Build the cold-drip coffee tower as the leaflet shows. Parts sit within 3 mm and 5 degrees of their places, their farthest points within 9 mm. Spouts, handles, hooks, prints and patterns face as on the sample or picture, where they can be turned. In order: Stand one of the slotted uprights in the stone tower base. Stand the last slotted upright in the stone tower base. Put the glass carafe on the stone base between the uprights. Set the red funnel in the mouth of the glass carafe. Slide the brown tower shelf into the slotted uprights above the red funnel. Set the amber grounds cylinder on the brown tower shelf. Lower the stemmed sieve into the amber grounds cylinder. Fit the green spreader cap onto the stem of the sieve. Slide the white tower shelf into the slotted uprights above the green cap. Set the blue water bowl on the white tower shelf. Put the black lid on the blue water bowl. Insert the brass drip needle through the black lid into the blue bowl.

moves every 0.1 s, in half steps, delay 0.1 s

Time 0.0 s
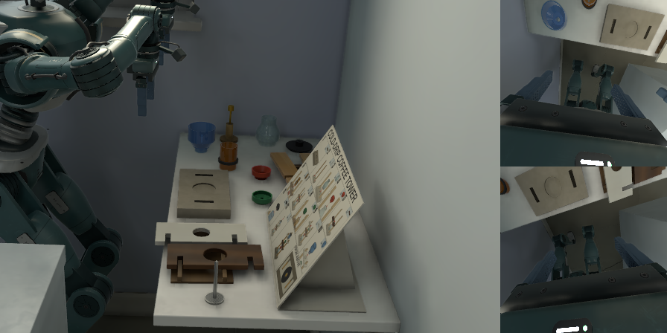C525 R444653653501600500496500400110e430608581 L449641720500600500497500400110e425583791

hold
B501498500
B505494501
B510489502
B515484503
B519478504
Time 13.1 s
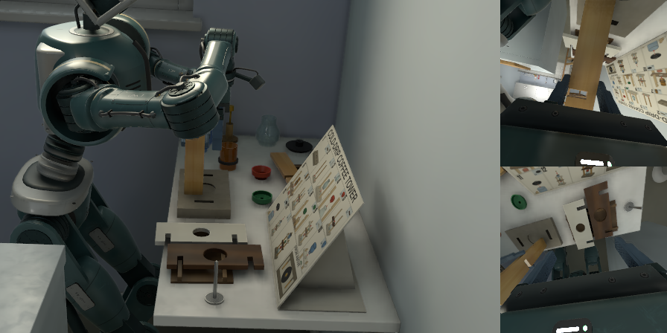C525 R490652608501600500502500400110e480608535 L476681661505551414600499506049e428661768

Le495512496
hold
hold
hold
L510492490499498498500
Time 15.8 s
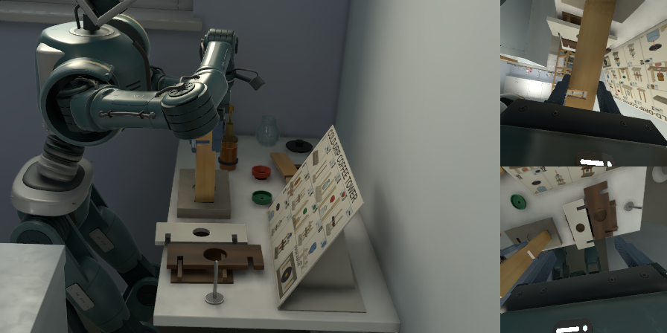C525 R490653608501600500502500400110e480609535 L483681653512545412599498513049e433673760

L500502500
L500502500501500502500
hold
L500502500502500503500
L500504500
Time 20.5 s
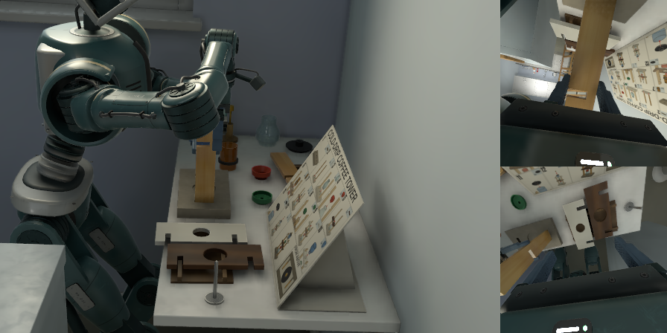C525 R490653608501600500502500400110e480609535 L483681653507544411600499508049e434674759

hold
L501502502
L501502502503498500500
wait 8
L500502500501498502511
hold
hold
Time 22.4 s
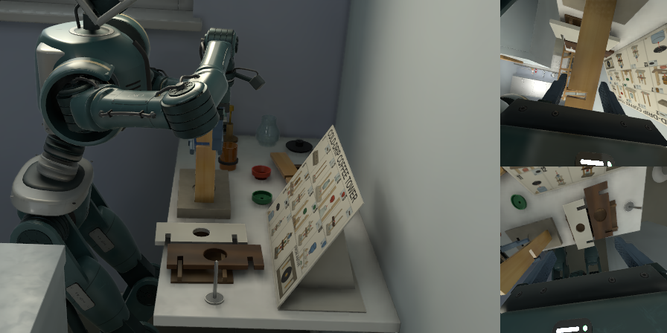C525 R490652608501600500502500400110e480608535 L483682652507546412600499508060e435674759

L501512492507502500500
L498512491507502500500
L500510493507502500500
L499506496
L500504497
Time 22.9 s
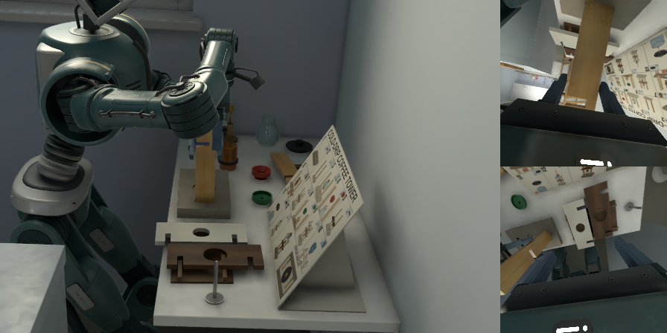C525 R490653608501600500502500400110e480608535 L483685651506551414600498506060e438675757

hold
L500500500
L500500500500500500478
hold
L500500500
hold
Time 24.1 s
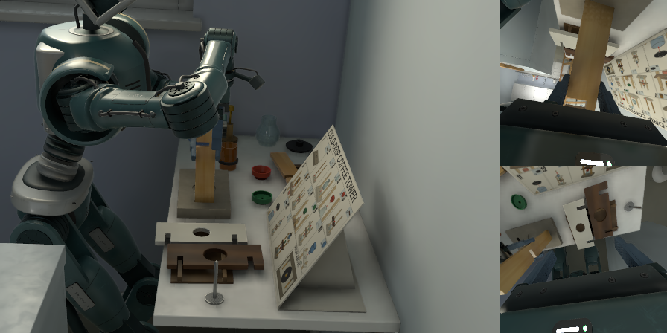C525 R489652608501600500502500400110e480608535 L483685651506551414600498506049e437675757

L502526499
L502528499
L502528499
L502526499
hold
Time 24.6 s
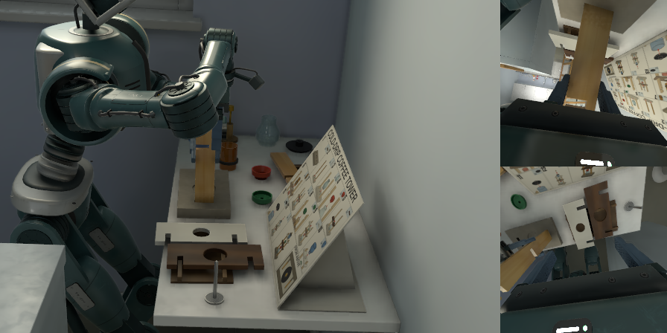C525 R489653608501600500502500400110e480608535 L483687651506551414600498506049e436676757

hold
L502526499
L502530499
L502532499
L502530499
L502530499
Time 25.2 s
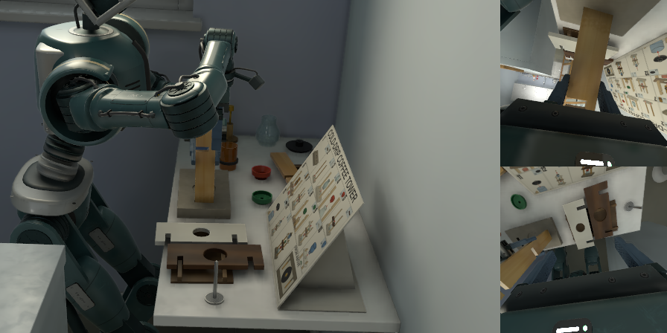C525 R489652608501600500502500400110e480608535 L483689651506550414600498506049e436676757

L502532499
L502532499
L502530499
L502532499
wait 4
L502522499
L502514499
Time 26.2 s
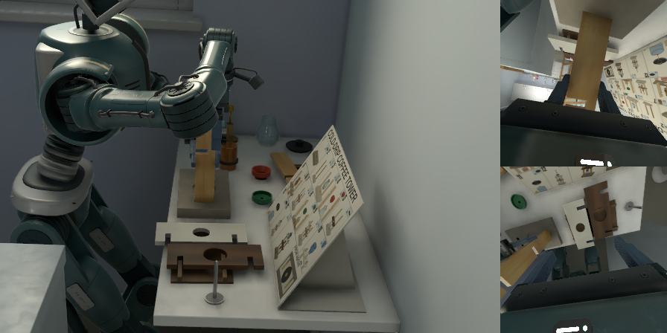C525 R489652608501600500502500400110e480609535 L483690651506550414600498506049e435676757

L502508499
L502504499503500500511
hold
hold
L500500500
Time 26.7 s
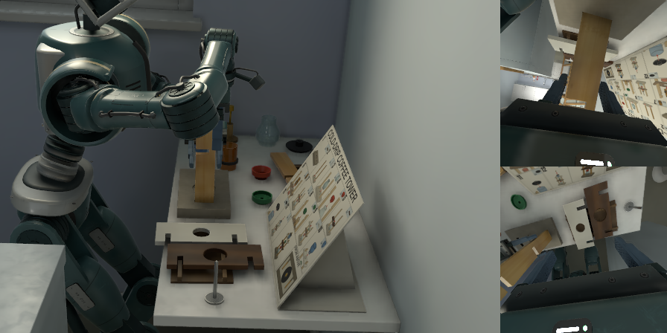C525 R490652608501600500502500400110e480608535 L483691651506551414600498506060e436677756

hold
hold
L499480511
L497458522
L497444532503500500500
L502442536508500501500
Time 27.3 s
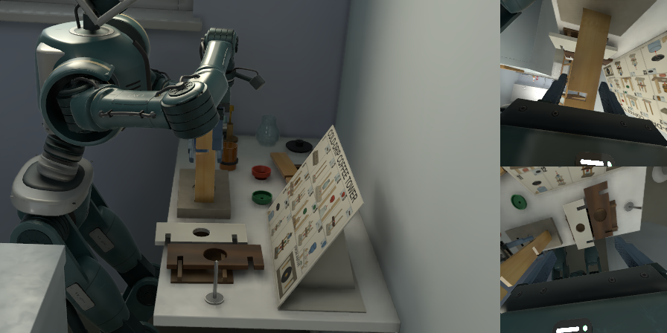C525 R490652608501600500502500400110e480608535 L483684654506552415600498506060e436671760

L526454533520498503500
L550472529531498504512
L568490523536496505500
L576502517538496506500
L578512516538496506500
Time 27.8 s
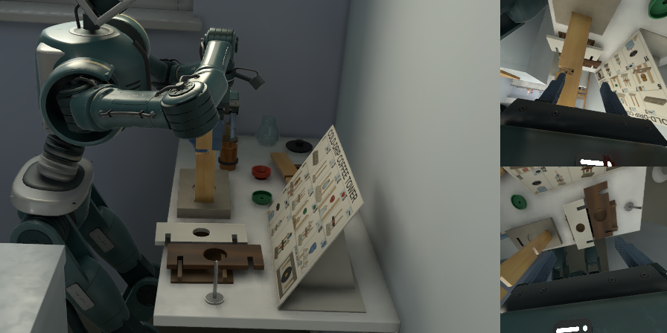C525 R490652608501600500502500400110e480608535 L495676662506571430600500508073e455665756

L578516516538496504500
L575518518538496504500
L573520522536496505500
L572524528536496505500
L570526532538496504500
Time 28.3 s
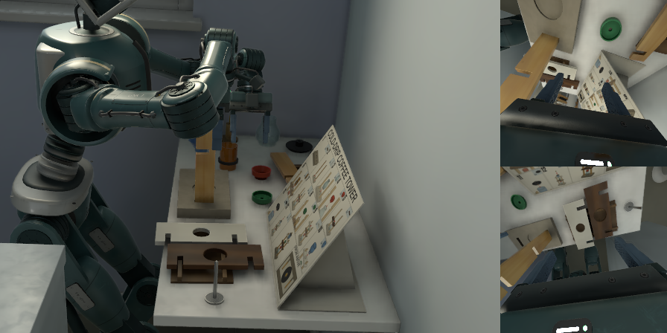C525 R490652608501600500502500400110e480608535 L515681668503591459599502512072e473659744

L564532537538496504500
L559536540536496505500
L551540547536496505500e530468474
L544540554538496504500e525466480
L539540561538496504500e521470484
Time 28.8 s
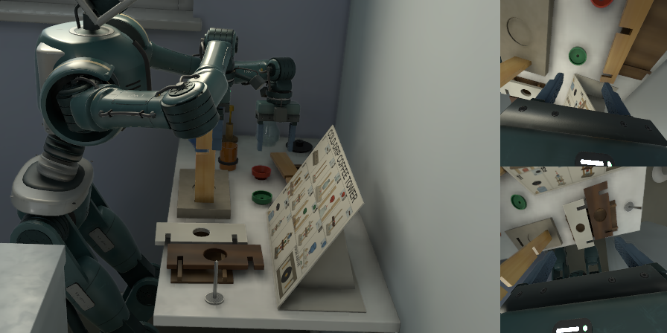C525 R490652608501600500502500400110e480608535 L531690679499600493599502516072e483651736

L534540564536496505500e521472481
L530540565536498505500e517478482
L527538568538498504500
L524536567538496504500
L523534566536496505500
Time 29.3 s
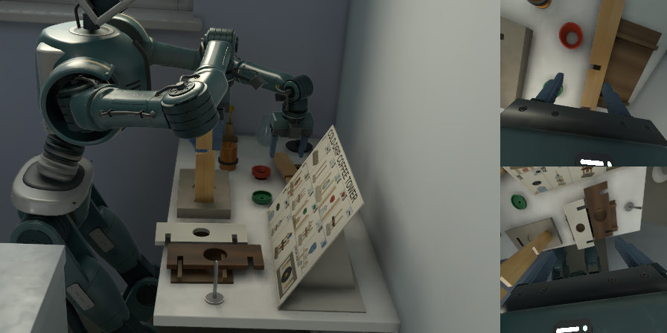C525 R490652608501600500502500400110e480608535 L539700697494596528598501519072e487646731

L518530557531496504500
L514524547525498503500
L509516531517500502500
L505508516510500500500
L502504506
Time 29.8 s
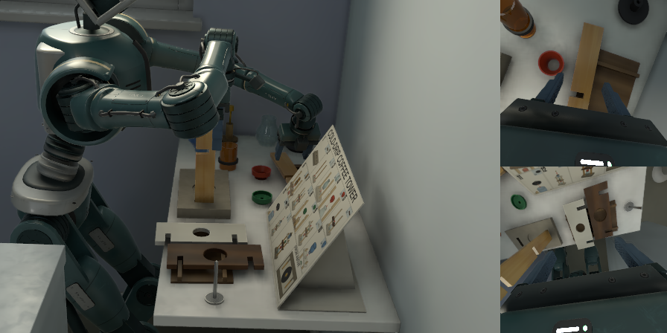C525 R490652608501600500502500400110e480608535 L543707710490586549598499522072e489647726

hold
hold
hold
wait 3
L500520497
L500542497500500503500
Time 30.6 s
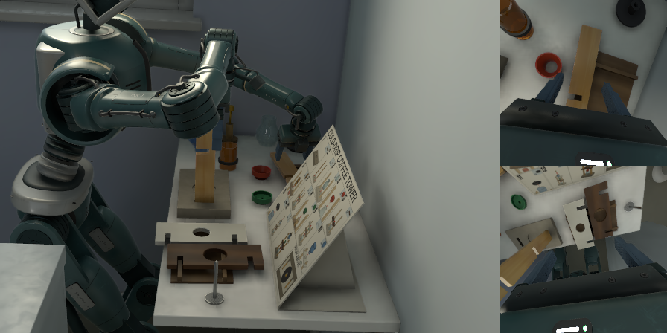C525 R490652608501600500502500400110e480608535 L543707710490586550598499522072e489648726

L500554497
L500552500
L500542500
L500528500
hold
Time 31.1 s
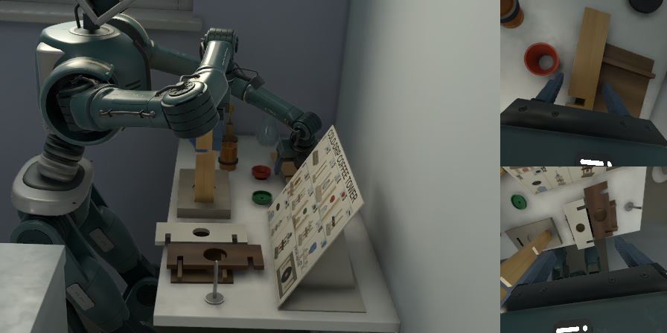C525 R490652608501600500502500400110e480608535 L543720710489586550598500522072e489653722

L500504500
hold
L500500500500500500466
hold
hold
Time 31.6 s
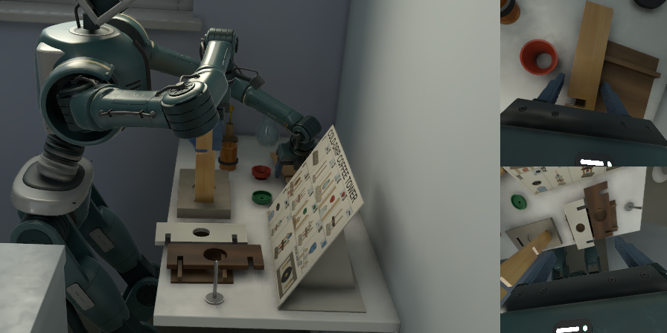C525 R490653608501600500502500400110e480608535 L543721710489586550598500522060e489653722

hold
hold
hold
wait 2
Le497508500
Le493520498
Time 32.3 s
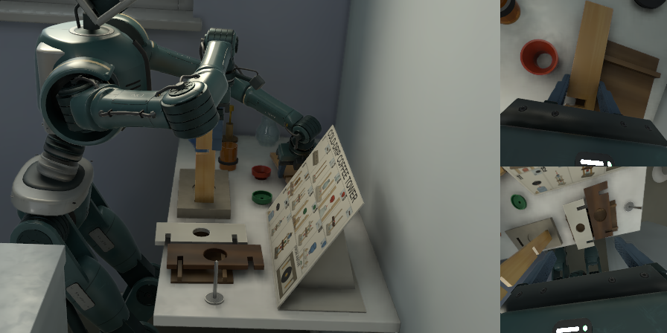C525 R490653608501600500502500400110e480608535 L543721710489586550598500522049e488654722

Le489528496
Le488532494
L501500502e488530494
Le488530491
hold
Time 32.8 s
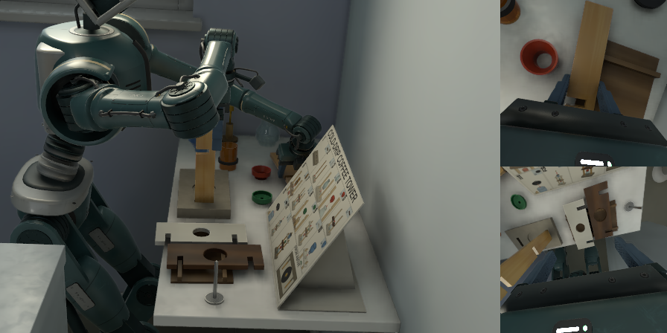C525 R490653608501600500502500400110e480608535 L543721710489586550598500522049e486662720

Le495510496
hold
hold
L502478499499500498500
L500458497493500498500e505474526
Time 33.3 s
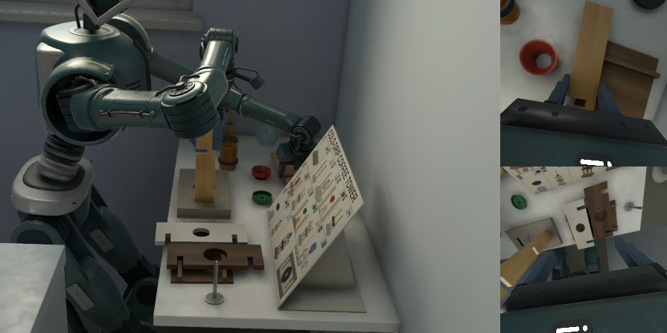C525 R490653608501600500502500400110e480608535 L543721710489586550598500522049e485663720

L501446494482502496500e503460546
L499442488469502496500e495466552
L498440481464502495500e489476549
L497438480462502496500e487480543
L496438475462502496500e489474541
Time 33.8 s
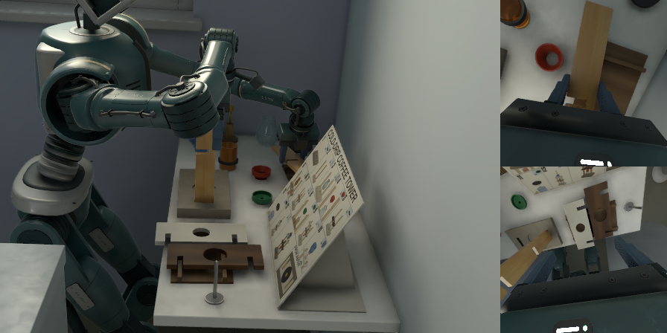C525 R490653608501600500502500400110e480608535 L543706707494596529598501520049e483655733

L494436472462502496500e491472537
L492434470463502498500
L491432469463502498500e489478529
L488430464462502496500e488478530
L484428462462502496500e485488527
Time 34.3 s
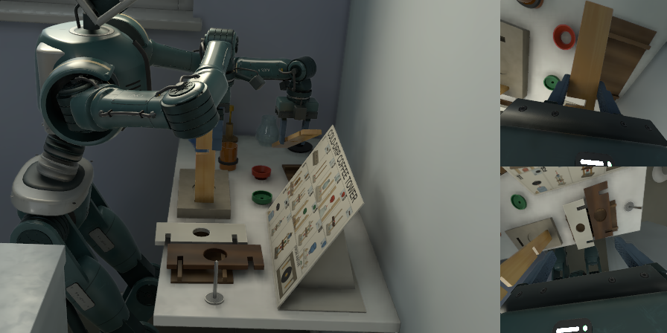C525 R490653608501600500502500400110e480608535 L541688699497600494598504517049e480648742

L477428460462502496500e484498522
L471428459462502496500e484498522
L463428455463502498500
L455430451463502498500
L444432447464500495500
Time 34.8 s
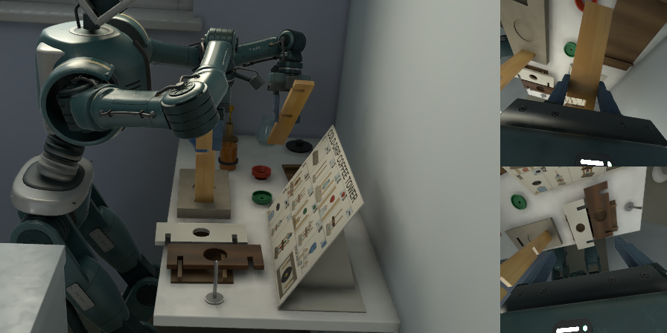C525 R490653608501600500502500400110e480608535 L534669687500591460599506514049e476648748

L433436448464502495500
L421448453464502495500
L409464461466502496500
L403488486468504494500
L403512514471504495500
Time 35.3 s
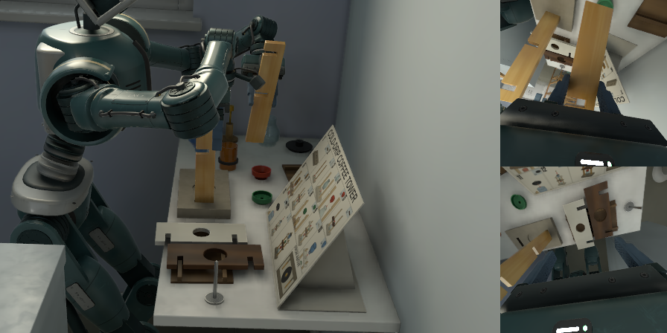C525 R490653608501600500502500400110e480608535 L513655674504573432599505511049e461654758

L408530535476504496500
L419538545479504496500e358466569
L431540545484504495500e363418565
L440538544488504497500e386366552
L445538543489504499500
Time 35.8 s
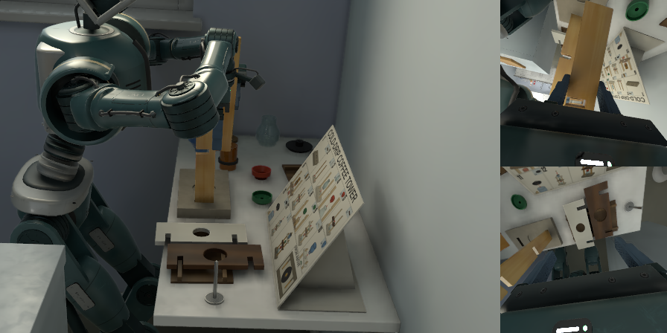C525 R490653608501600500502500400110e480609535 L491664683504557418600502506049e430645773

L499496498499500498500
hold
L500500500
hold
hold
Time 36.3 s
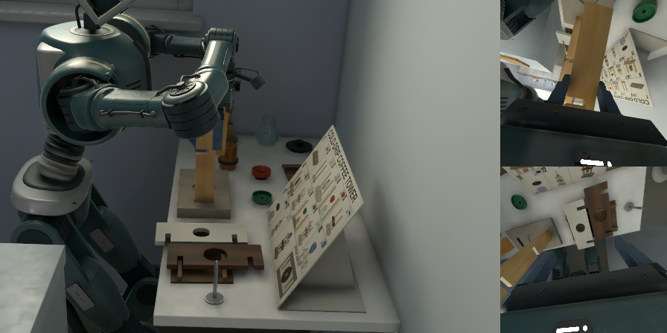C525 R490652608501600500502500400110e480608535 L490664682504556417600502506049e430645773

L499498498500500500500
Le499512498
L500500500
Le500516497
hold
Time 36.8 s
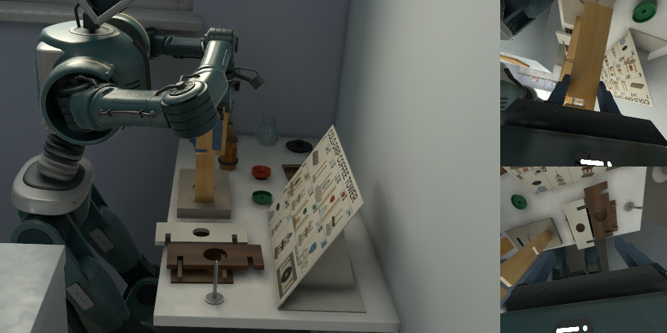C525 R490653608501600500502500400110e480608535 L490664682504556418600502506049e430647773

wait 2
L500498500
L500500500
Le501526492
Le504552482
Le504564476
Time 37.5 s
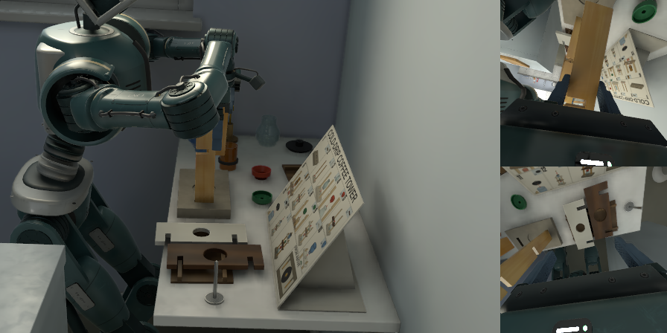C525 R490652608501600500502500400110e480608535 L490664682504556417600502506049e430653771

Le508568471
Le510570464
L498500501e511570459
Le515568453
L500500500e516562452
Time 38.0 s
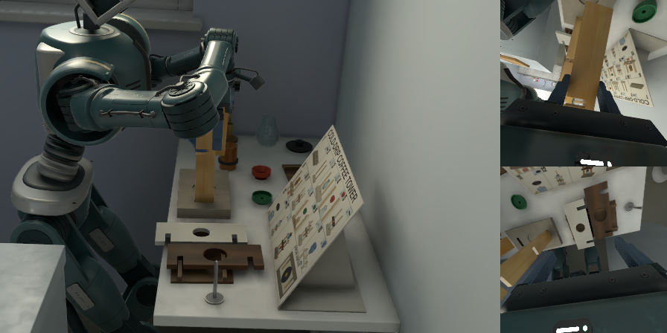C525 R490653608501600500502500400110e480608535 L490664682504556417600502506049e433672761

Le511538469
hold
hold
L490516513499500498500
L480534523496500498500
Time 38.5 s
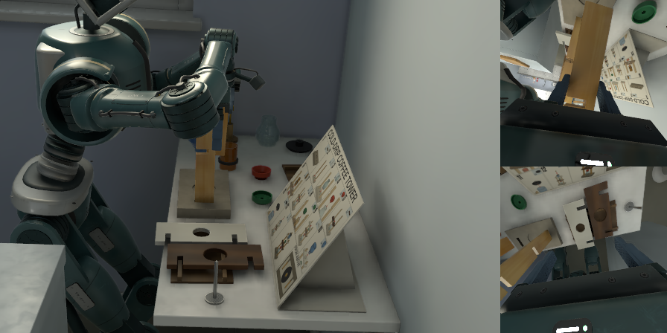C525 R490653608501600500502500400110e480608535 L490665683504556417600502506049e432677757

L472546532493500498500
L468552534492500496500
L472554532495500496500
L478550524496500498500
L487538513
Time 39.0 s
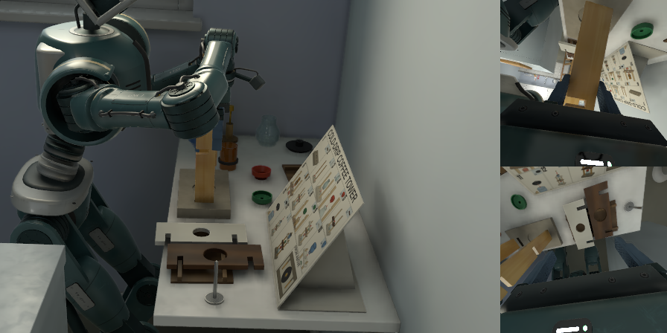C525 R490653608501600500502500400110e480608535 L482678691506551414600500506049e412682753

L494524505
L498510501
hold
hold
hold
hold
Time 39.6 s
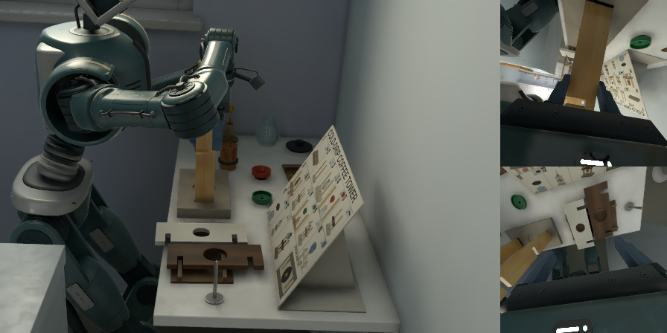C525 R490653608501600500502500400110e480608535 L481682692505551414600500506049e410683752

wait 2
L500504500
L500508500
L500510500
L500508500
L500508500
L500508500
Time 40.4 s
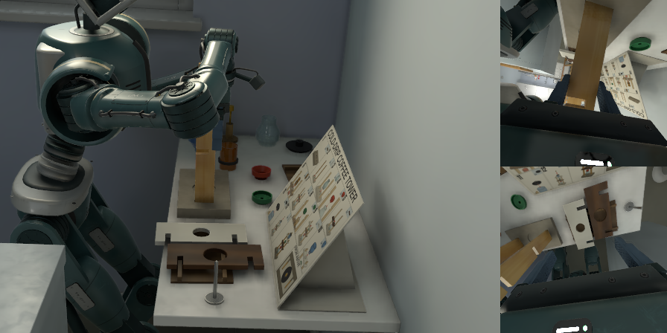C525 R490653608501600500502500400110e480608535 L481684692505551414600500506049e409683751

L501512502
L501516502
L500518500
L502520499
L502518499503500500500
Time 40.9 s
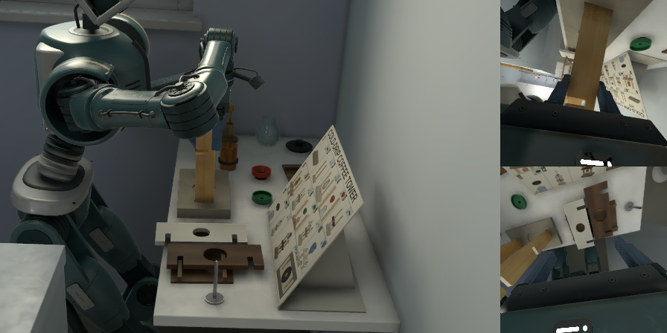C525 R489652608501600500502500400110e480608535 L481685692505550414600499506049e409683751

hold
hold
L502522499
L502526499
L502530499
L502534499
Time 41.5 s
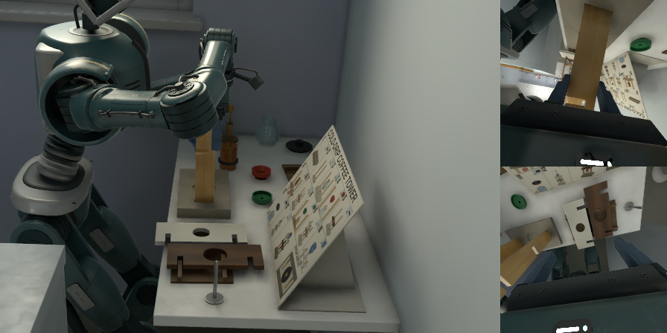C525 R489652608501600500502500400110e480608535 L481686692505550413600499505049e408683751

L502536499
L503538498
L503538498
L503538498
L502538496
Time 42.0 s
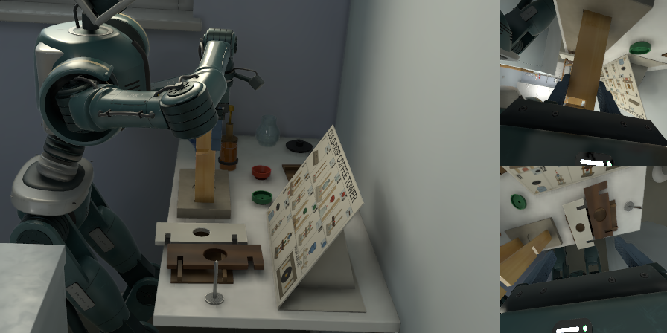C525 R489653608501600500502500400110e480608535 L481689692505550413600499505049e408684750

L502536496
hold
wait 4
L502518499
L502510499
L502504499
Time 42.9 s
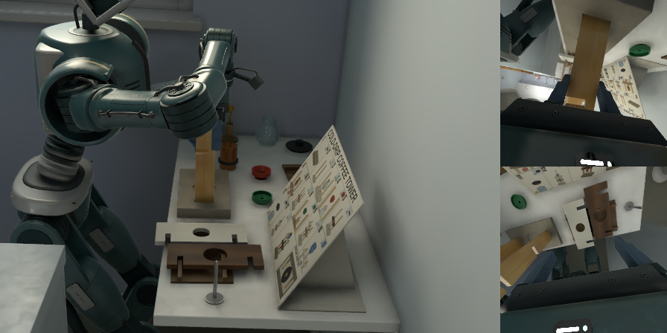C525 R489653608501600500502500400110e480609535 L481690692505550414600499505049e407684750

L502502499503500500511
L502500499
L502500499
hold
hold
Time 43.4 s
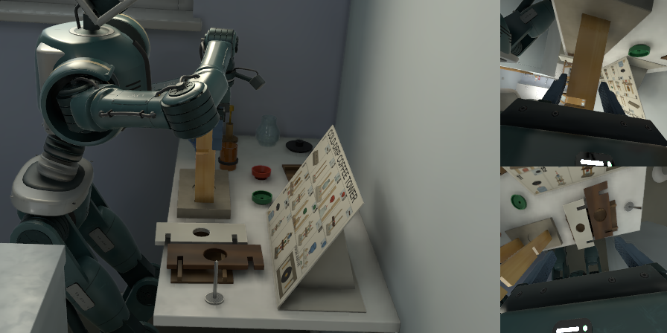C525 R490652608501600500502500400110e480608535 L481690692505551414600499505060e408684750

hold
L499484508
L497468520
L498454530
L497450535e509488515
L497464545
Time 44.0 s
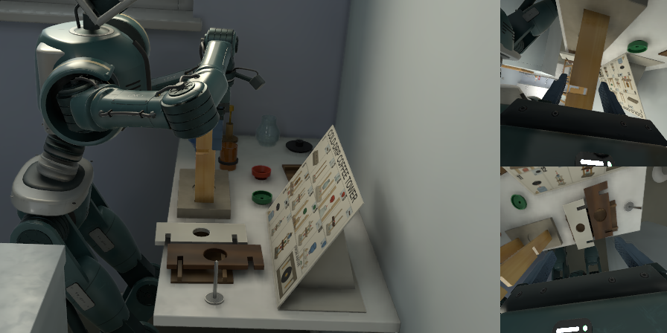C525 R490652608501600500502500400110e480608535 L481682696505551414600499506060e409681754

L497484552
L499496544
L500500526
L499502511
hold
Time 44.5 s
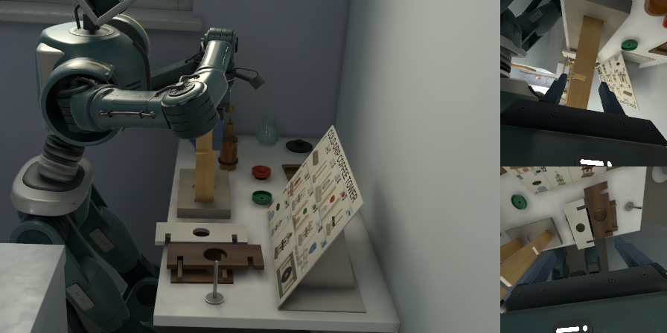C525 R490652608501600500502500400110e480609535 L480678707505551414600499505060e408679755

hold
hold
B496501498
B486502493
B471503486
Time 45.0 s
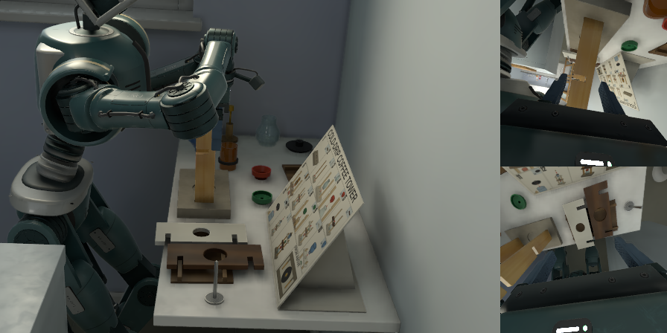C525 R488653608500600500501500400110e477609535 L479679707504551414600500505060e407679756

L497498500 B457505480
B447507475
B443508473
B443508473
B448507475
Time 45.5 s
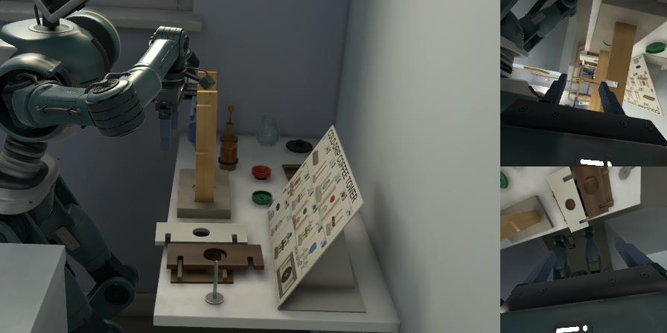C525 R456652604501600500492500400110e439609532 L457679703496551414600499495060e390679759

B457506479
B470504485
B486502493
hold
hold
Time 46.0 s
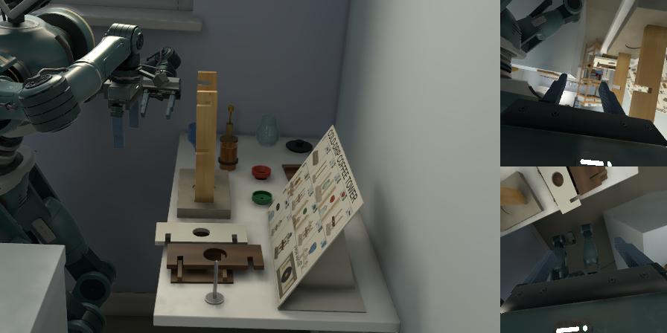C525 R440652604501600500488500401110e420609533 L446679703493551414600499491060e381679761

hold
hold
hold
hold
L512492499495496504512
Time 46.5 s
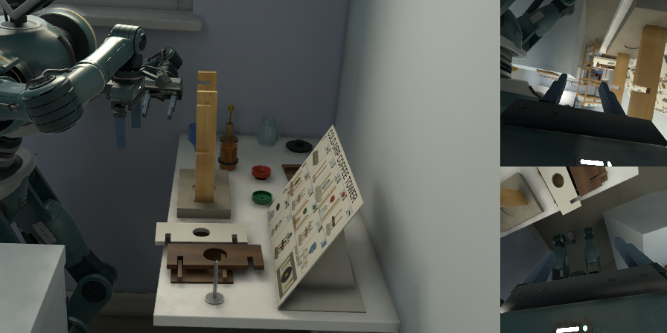C525 R441653604501600500488500401110e421609533 L446679702493551414600499491060e382679761

L522482496488490507500
L535472493480484513500
L545466493475482517500
L551462494473480518500
L549460495473480518500
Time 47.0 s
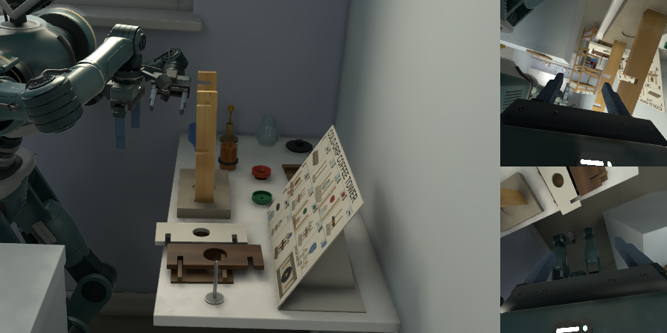C525 R441653604501600500488500401110e421609533 L456671701500534406599511504072e387681759

L548460496473480518500
L550460499473480518500
L551460501472482519500
L551460501472484519500
L549460505472484519500
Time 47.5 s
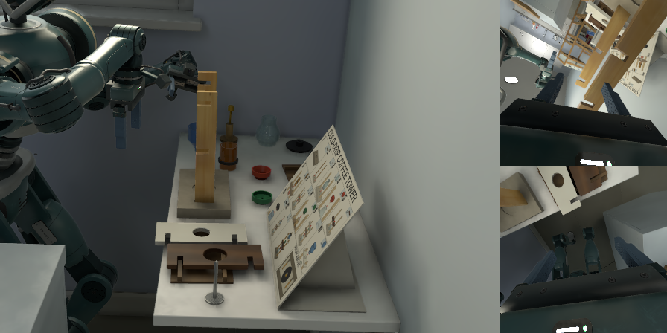C525 R441653604501600500488500401110e421609533 L470660701513511401594531516072e393684756

L549460508472484519500
L549460511472486519500
L548462513471488522500
L549462515471488522500
L548462516470488520500
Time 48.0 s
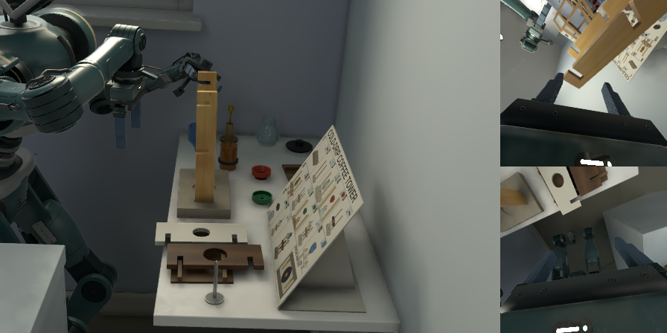C525 R441653604501600500488500401110e421609533 L483650704526488404583553516072e400685753

L547464519470490520500
L549466521471492522500
L547466522470492523500
L548468523469492522500
L548470526469492522500
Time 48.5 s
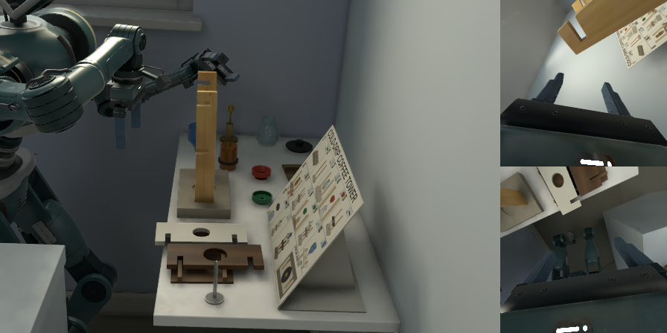C525 R441653604501600500488500401110e421609533 L496640709538469413570572505072e406685750

L548472526470494520500e525504483
L545472526470496520500e525502483
L546474527469496522500
L546476530469496522500
L544478531469496522500
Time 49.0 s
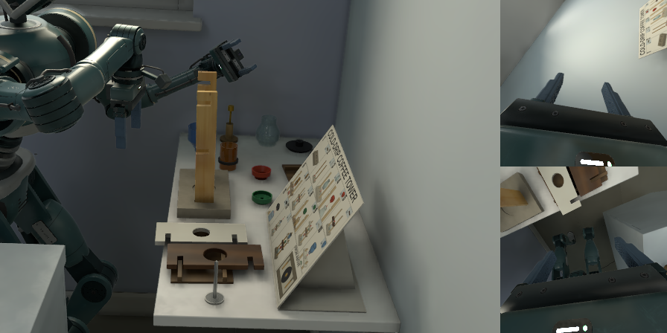C525 R441652604501600500488500401110e421608533 L509633717549454426554582485072e413685747

L544480531469498522500
L543482530467500520500
L544484531469498519500
L544484534469498519500
L543484533467500520500
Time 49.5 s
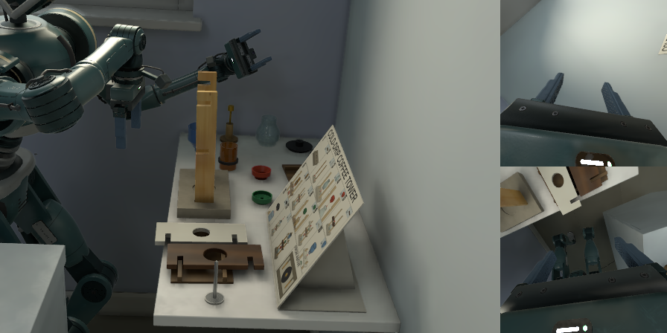C525 R441653604501600500488500401110e421609533 L521628726560444443539583461072e419684744

L543486530467500520500
L540490529470500520500
L536490528473500518500
L526494520481500512500
L514496512489500506500
